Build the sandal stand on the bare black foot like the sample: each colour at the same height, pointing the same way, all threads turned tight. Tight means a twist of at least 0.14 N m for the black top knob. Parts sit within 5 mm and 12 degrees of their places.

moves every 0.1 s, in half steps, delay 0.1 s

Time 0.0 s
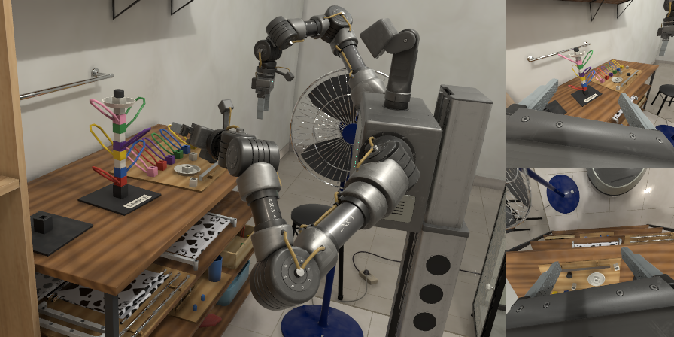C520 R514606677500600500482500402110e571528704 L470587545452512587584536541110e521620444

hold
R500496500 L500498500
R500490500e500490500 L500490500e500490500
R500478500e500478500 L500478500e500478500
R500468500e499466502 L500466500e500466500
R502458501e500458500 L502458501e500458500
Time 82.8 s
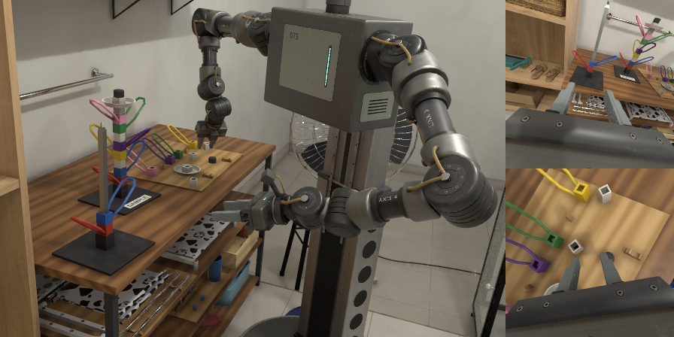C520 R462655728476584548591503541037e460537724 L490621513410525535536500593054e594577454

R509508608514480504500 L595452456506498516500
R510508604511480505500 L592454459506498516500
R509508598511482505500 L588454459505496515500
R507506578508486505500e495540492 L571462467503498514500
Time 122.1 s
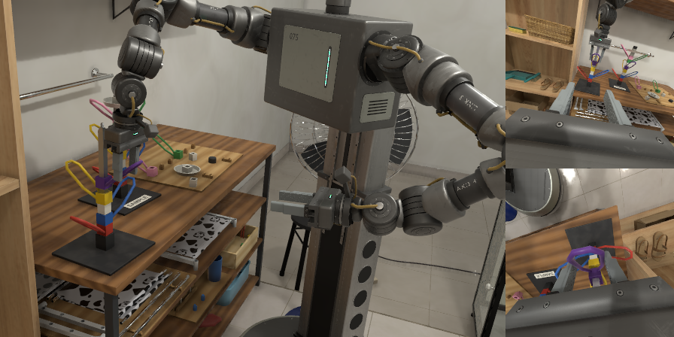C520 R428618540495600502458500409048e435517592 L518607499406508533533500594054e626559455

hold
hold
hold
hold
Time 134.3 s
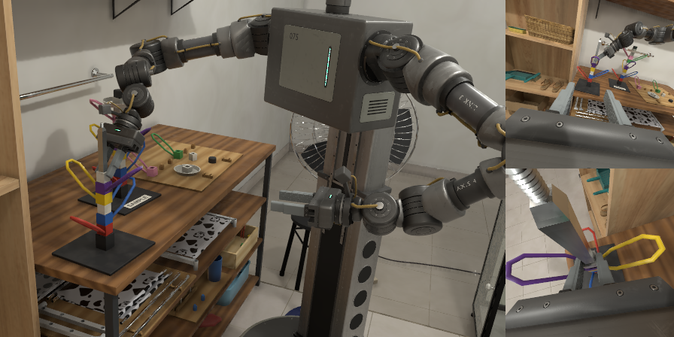C520 R412620547472575440409500542023e421561650 L518607500406508533533500594054e626559455

hold
R505486510500500500527
R513464527
R523444553501502498500
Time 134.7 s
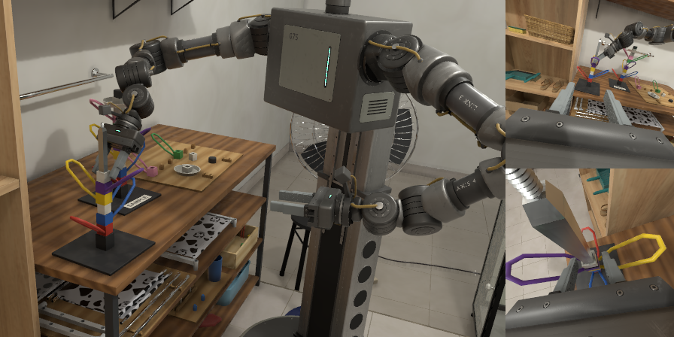C520 R413619548472575441409500542051e421560651 L518607500406508533533500594054e626559455

R531434574502502494500
R533436590504504490500
R534444600506506487500
R534456607510508485500
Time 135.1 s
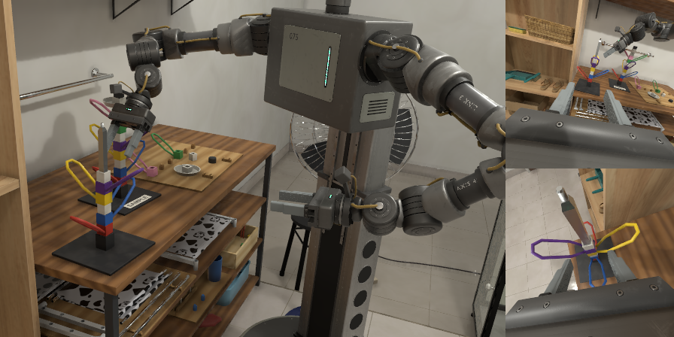C520 R418607561473577442410502544064e420552662 L518607500406508533533500594054e626559455

R534466610511508483500
R534472614511510483500
R533480619512514481500
R531488622513516480500
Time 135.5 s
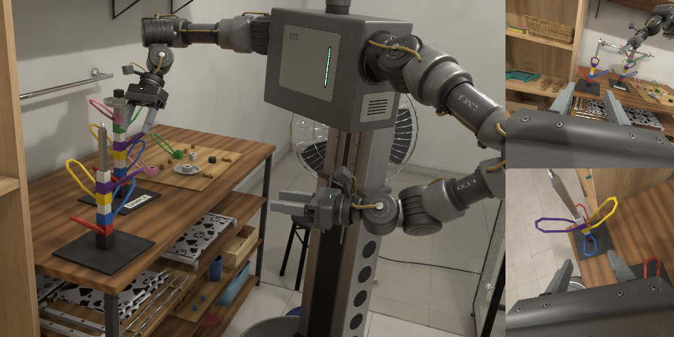C520 R425599583478582448413508549064e423543678 L518607499406508533533500594054e626559455

R530498621514518478500
R527506622516518479500
R527514622517520480500
R522522621518522479500
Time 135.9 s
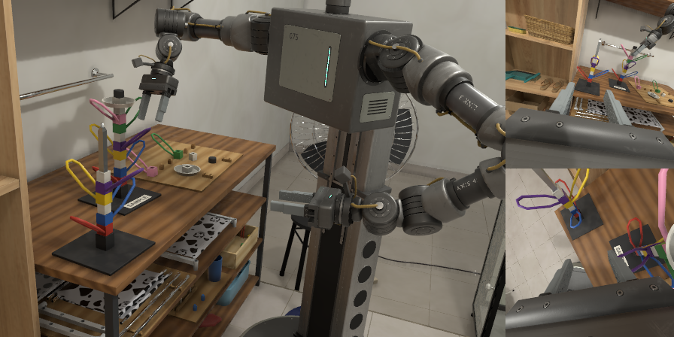C520 R431598608484589458422515561064e432538696 L518607500406508533533500594054e626559455

R518530621520524480500
R511536621520524480500
R505540619519526481500
R498546618519528481500
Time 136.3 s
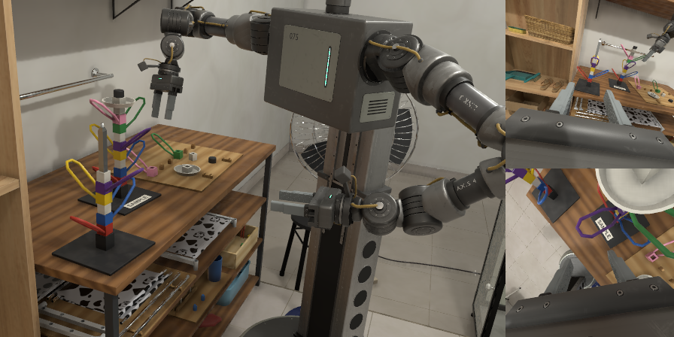C520 R435604632491596472435516574064e445536711 L518607500406508533533500594054e626559455

R492548613521528482500
R484552611520526484500
R476554608519526486500
R472554608516528486500e524502518
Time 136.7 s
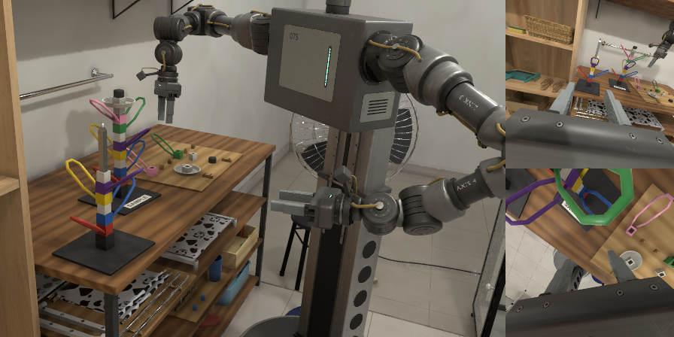C520 R433613656500599486452512587064e455534720 L518607500406508533533500594054e626559455

R470554607515530488500e516506512
R469554604514528490500
R468552603511528490500
R469550604510530492500
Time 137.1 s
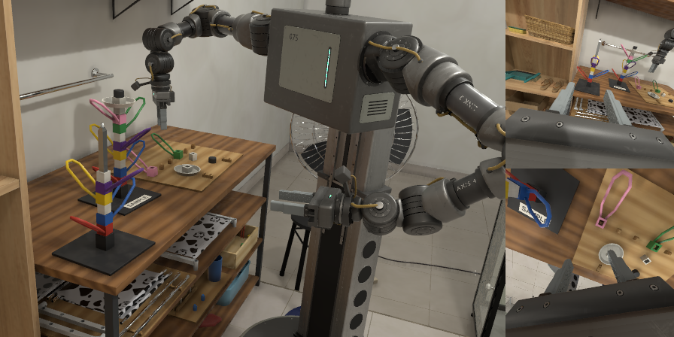C520 R427625677507600495472507596064e459535723 L518607500406508533533500594054e626559455

R471548605509530494500
R477546606508530495500
R481544609505530496500
R484540611504530498500
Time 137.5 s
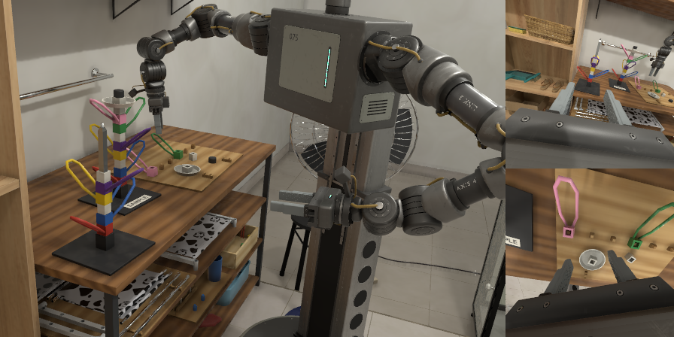C520 R422635699512599499493502600064e459535723 L518607500406508533533500594054e626559455

R485538609503530499500
R486538607502530501500
R487538606502530501500
R490532593502526501500
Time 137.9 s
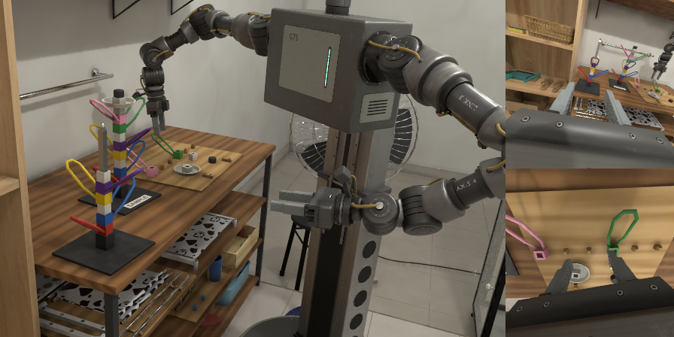C520 R419643721514599497515501599064e458536722 L518607500406508533533500594054e626559455

R490526575502522501500
R493516548502514501500
hold
R501500506
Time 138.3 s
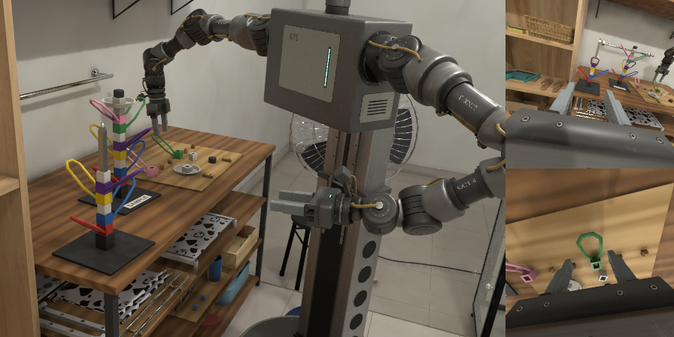C520 R417649737513599496530500595064e454541719 L518607500406508533533500594054e626559455

hold
R500500500
R500504500
R501520498
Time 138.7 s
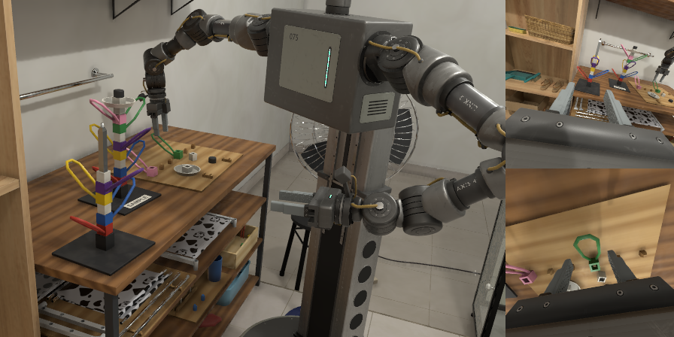C520 R417649738513599496530500595064e454541719 L518607500406508533533500594054e626559455

R504538498499502497500
R505550496
R506550499
R506542499
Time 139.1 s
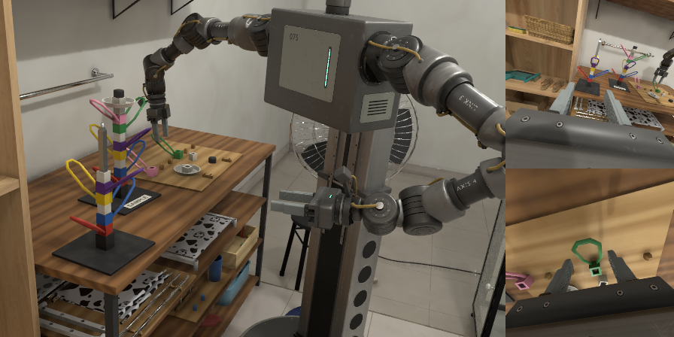C520 R417655738514599496531500595064e451545717 L518607500406508533533500594054e626559455

R506528499
R504514498
hold
hold
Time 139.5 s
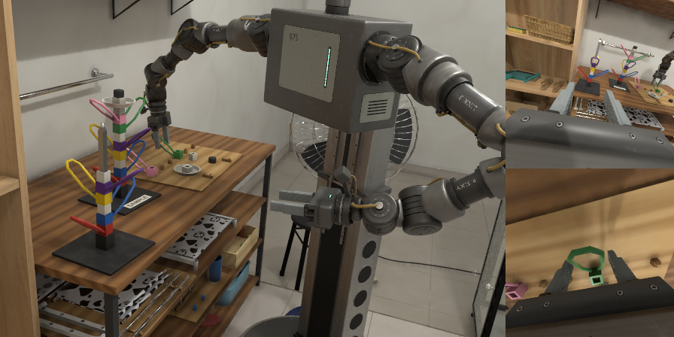C520 R418662737514599496531500595064e450548715 L518607500406508533533500594054e626559455

R500500500
R500500500500500500460
R500500500500500500460
R500500500500500500460
R500500500500500500460
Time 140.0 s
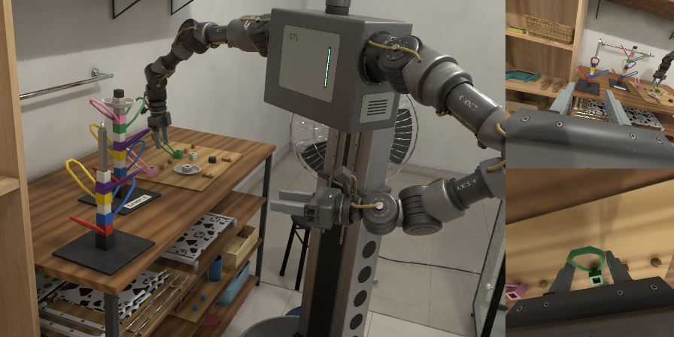C520 R418662737514599496531500595049e450548715 L518607500406508533533500594054e626559455

R500500500500500500490
R500500500500500500490
R500500500500500500490
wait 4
R500470500
R502442494
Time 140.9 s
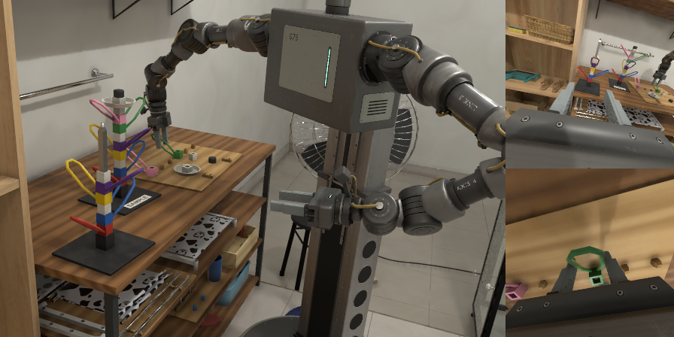C520 R418662737514599496531500595048e449549715 L518607500406508533533500594054e626559455

R510430469508504503500
R523440439514508504500
R530452415520512506500
R532464404522514507500
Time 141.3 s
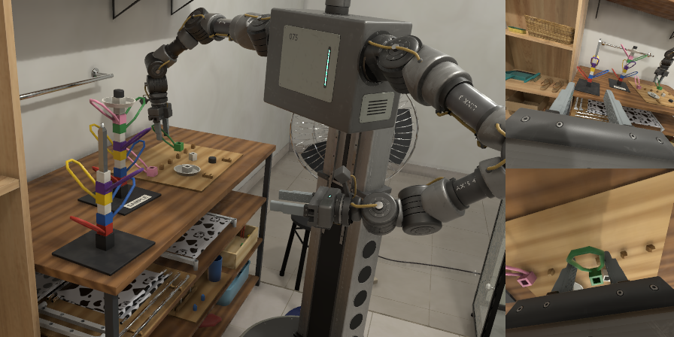C520 R420650731512599501533495594048e457538722 L518607500406508533533500594054e626559455

R533474396523516508500
R536480395522516507500
R538482396521518508500
R538482396519520507500
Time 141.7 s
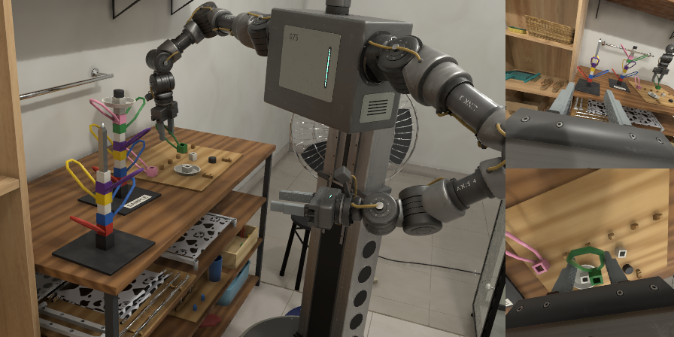C520 R427644711507598516544483588048e460534724 L518607500406508533533500594054e626559455

R537482393518524509500
R536486399515524510500
R526490422512520510500
R519494448507514507500
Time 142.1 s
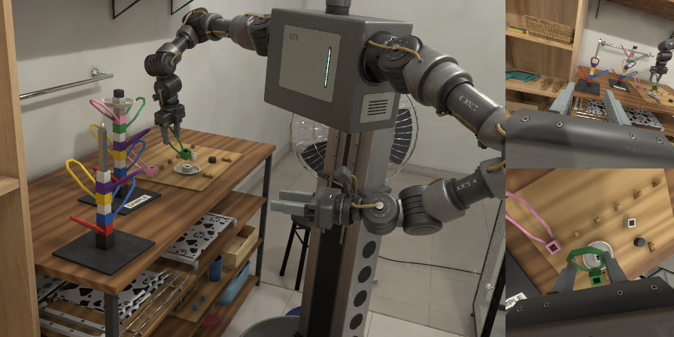C520 R435640690503596527558476578048e451540717 L518607500406508533533500594054e626559455

R516496460504510505500e467514470
R516496463503510507500e463500462
R514494464503510507500e460492458
R515494458505514508500e452490445
